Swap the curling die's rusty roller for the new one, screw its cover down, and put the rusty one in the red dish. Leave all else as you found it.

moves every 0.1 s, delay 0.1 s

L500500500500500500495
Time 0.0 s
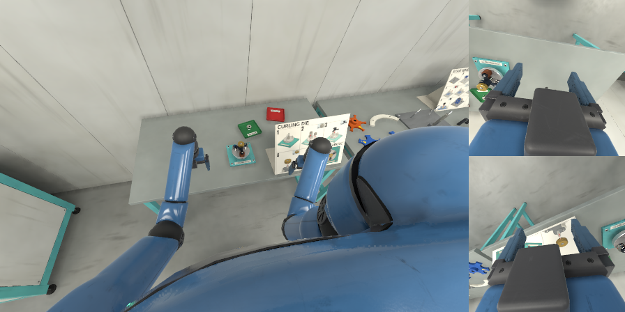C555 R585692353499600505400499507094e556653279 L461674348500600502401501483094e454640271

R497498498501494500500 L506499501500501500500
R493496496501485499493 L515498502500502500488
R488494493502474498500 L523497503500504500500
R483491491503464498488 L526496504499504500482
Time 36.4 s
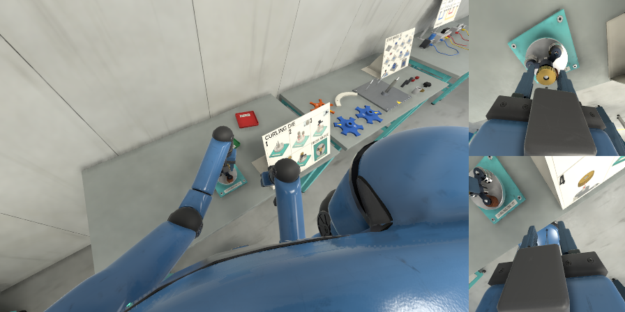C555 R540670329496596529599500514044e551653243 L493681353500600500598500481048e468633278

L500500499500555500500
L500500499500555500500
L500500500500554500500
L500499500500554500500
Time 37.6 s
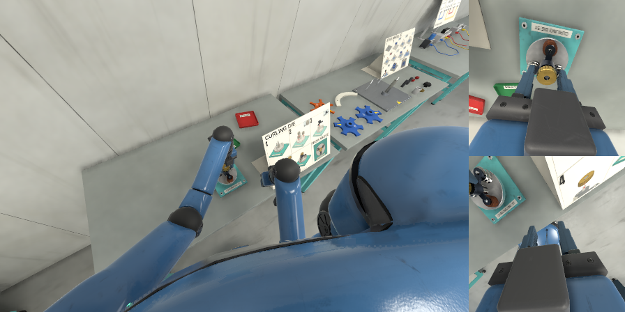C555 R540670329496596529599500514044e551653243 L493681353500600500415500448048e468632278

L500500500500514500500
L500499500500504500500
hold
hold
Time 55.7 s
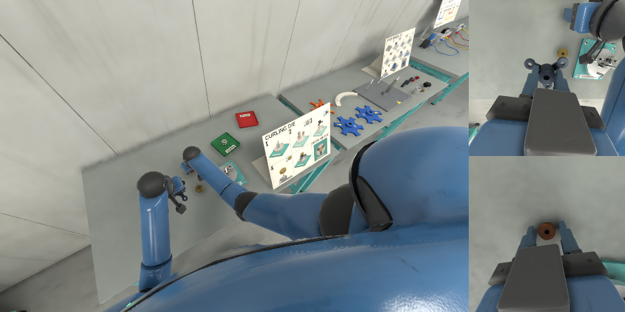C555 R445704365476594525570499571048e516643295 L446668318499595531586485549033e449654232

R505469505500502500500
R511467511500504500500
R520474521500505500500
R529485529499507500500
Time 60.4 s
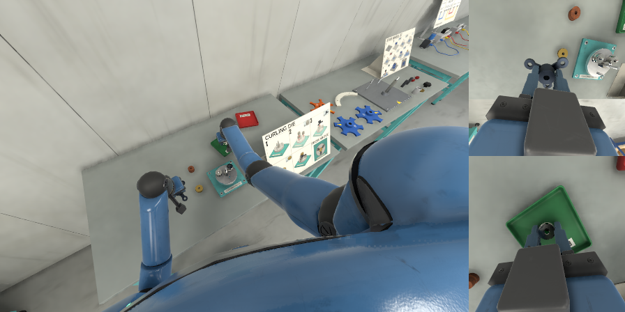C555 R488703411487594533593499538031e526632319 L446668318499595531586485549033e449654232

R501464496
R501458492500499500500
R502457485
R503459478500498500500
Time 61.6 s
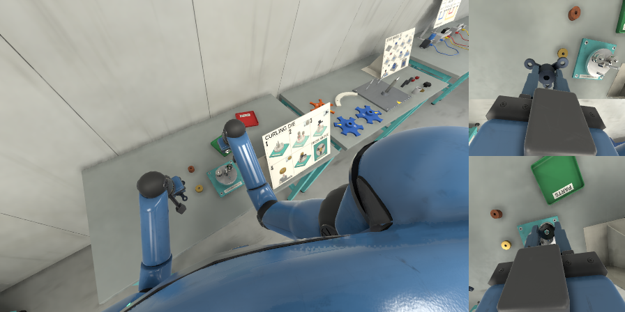C555 R494670370483593532588500547031e535650290 L446668318499595531586485549033e449654232

R508501447500496500500
R507503449500496500500
R505514465
R502526482499499500500
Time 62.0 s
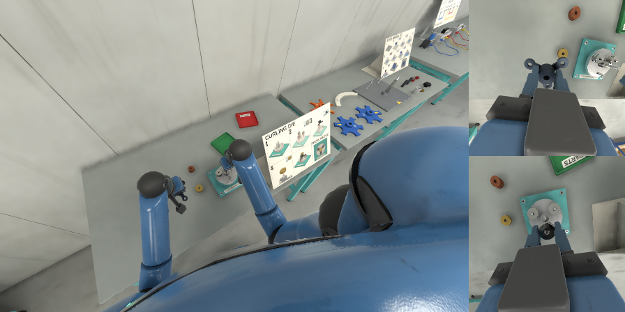C555 R497670350482593531586499551031e543655272 L446668318499595531586485549033e449654232

R501528494
R500524499
R500514500
hold
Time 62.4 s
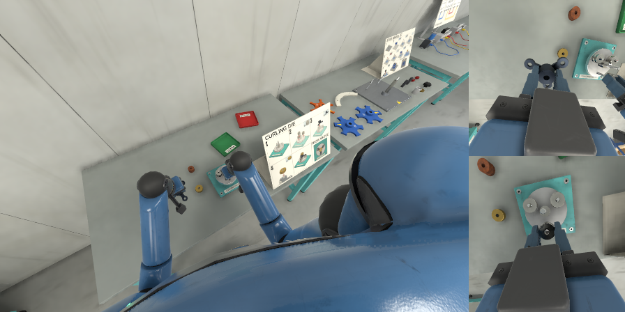C555 R498682346482594530585500552031e548655264 L446668318499595531586485549033e449654232

hold
hold
R501501499
R501504499
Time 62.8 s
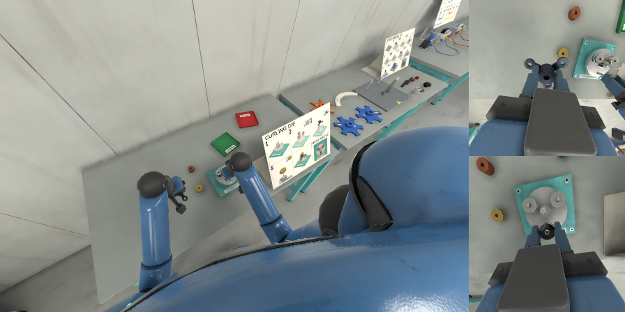C555 R498682346482593530585500552031e548655264 L446668318499595531586485549033e449654232

R500506499
R500507499
R501508499
R501509499
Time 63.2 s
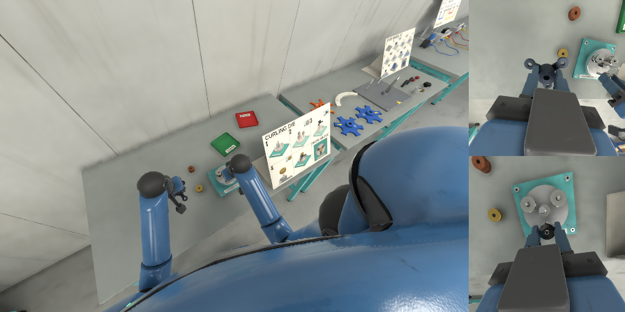C555 R498686345482594530585500552031e549655263 L446668318499595531586485549033e449654232

R501507499
hold
hold
hold
R501504499
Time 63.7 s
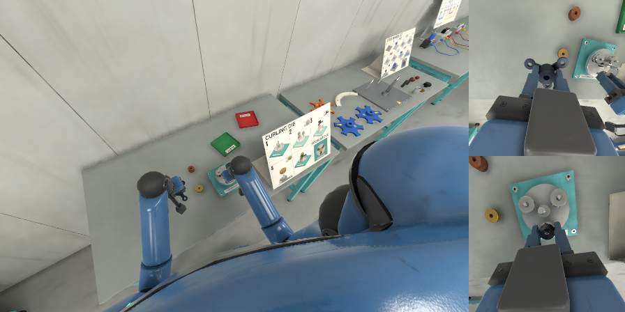C555 R498688345481593530585500552031e549655262 L447668318499595531586485549033e449654232

R501509499
R501511499
R501510499500500500513
R501506499
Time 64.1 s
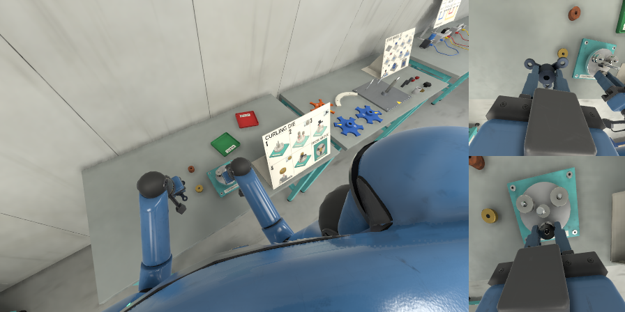C555 R498691346482593530585500552031e550655262 L446668318499595531586485549033e449654232

hold
R501500499
hold
R500500499
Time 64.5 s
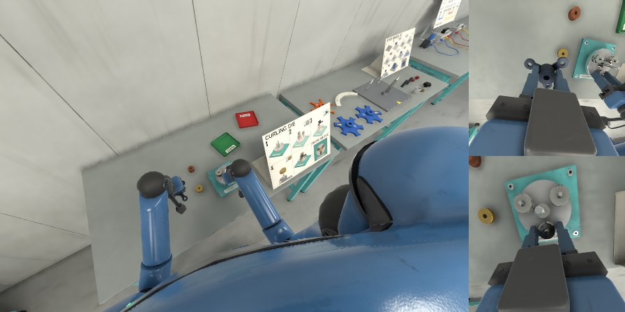C555 R498693346481593531585500552044e550655261 L446668318499595531586485549033e449654232

hold
hold
hold
R500487500 L508499506499501501500
R501474499 L517500513497503501500
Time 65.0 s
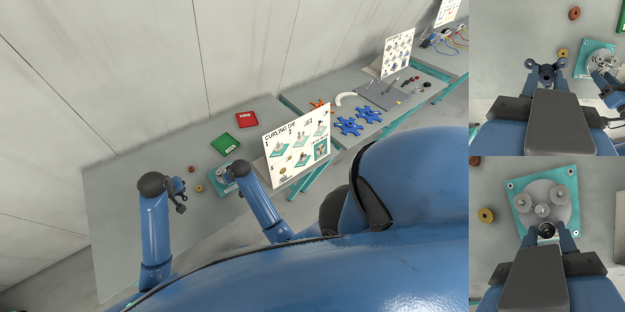C555 R498693345482593530585500552044e550655261 L447668319499595531586485549033e449654232

R504465499500501500500 L526500519496504501500
R509462497499502500500 L533500525495504500500
R522466491498506499500 L537500528495505500500
R535474485498509499500 L538500528495505500500
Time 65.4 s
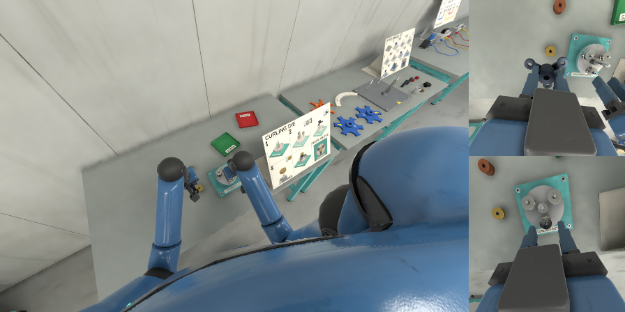C555 R501677344482594530587500550044e549655263 L459669328499597524589490544033e452652243

R543483480498511499500 L538499528495505500500
R548490478497513499500 L538499527495505500500
R550494477497514499500 L538499526493505500500
R548496478498513498500 L537500527492505501500
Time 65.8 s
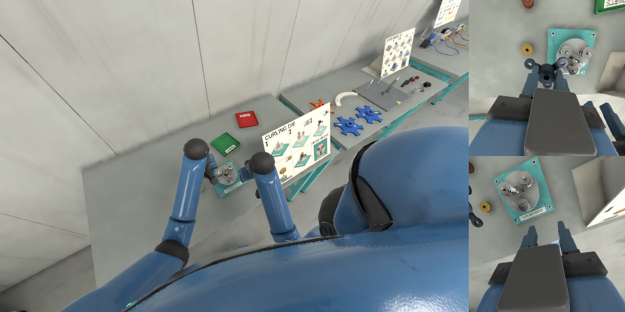C555 R518671337488595530593501536044e552655256 L474669339500599517592493539033e458646259

R538498483498510498500 L536500527491505501500
R527499488499508499500 L533501525491505500500
R514500494 L523505517494504499500
R504500498 L512509509
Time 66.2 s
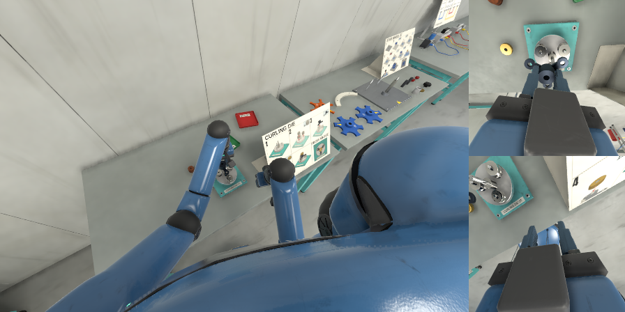C555 R535669329494595529598500520044e552653244 L491670352500600501595500531033e467634276

L505506503
L501501500500500500500
hold
hold
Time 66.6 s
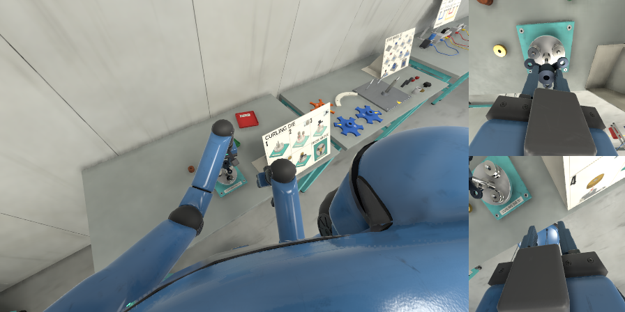C555 R535669329494595529598500520044e553653244 L493673353500600500595500531033e469632279

hold
hold
R501500500
hold
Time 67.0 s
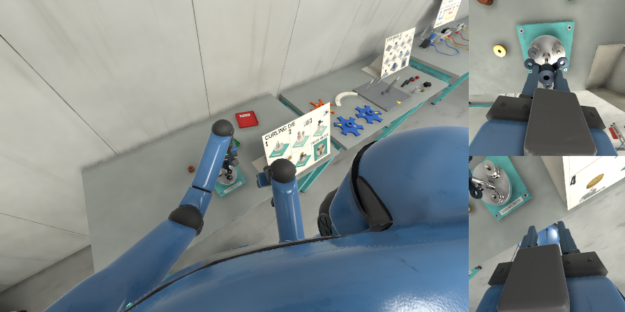C555 R535669329494595529598500520044e552653244 L493673353500600500595500531033e469631279

R500500500
hold
hold
L500502500
L500505501
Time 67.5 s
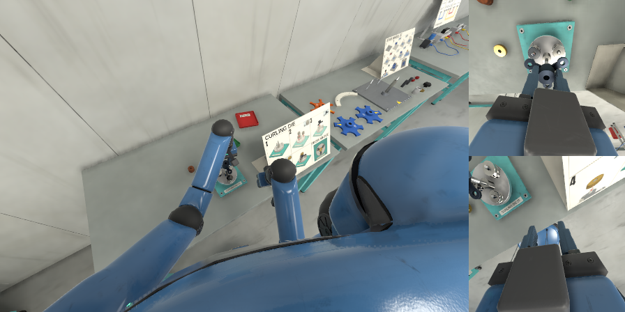C555 R536669329494595529598500520044e552653244 L493673353500600500595500531033e469631279

L499506500
L499506500
L500509500
L500509500
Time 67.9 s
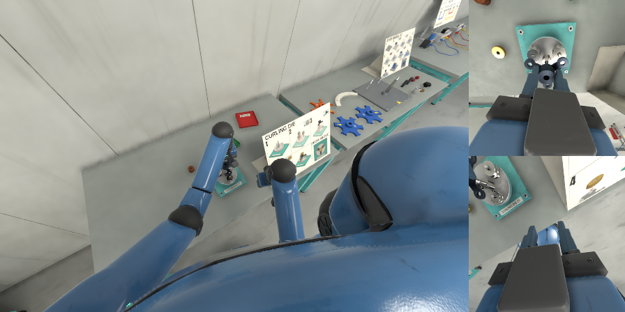C555 R536669329494595529598500520044e552653244 L493676354500600500595500531033e469632279

L500505500
hold
hold
L501507499
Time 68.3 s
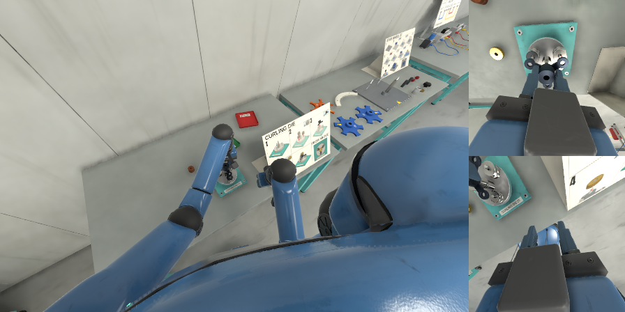C555 R536669329494595529598500520044e552653244 L493678354500600500595500531033e468632278

L501514499
L500514500
L500511500
L500510500
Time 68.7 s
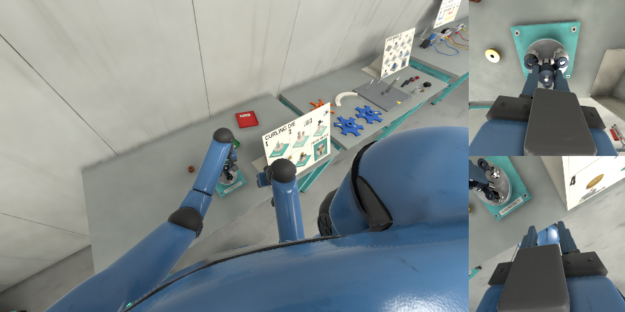C555 R536669329494595529598500520044e552653244 L493684353500600500595500531033e468633278

L500508500
L500504500
hold
hold
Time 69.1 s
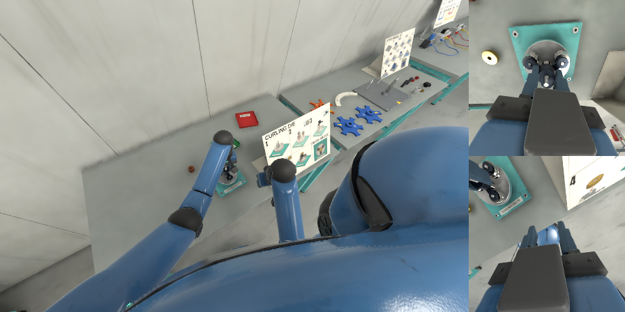C555 R536669329494595529598500520044e552653244 L493687354500600500595500531033e468633278

L500501500500500500519
hold
hold
hold
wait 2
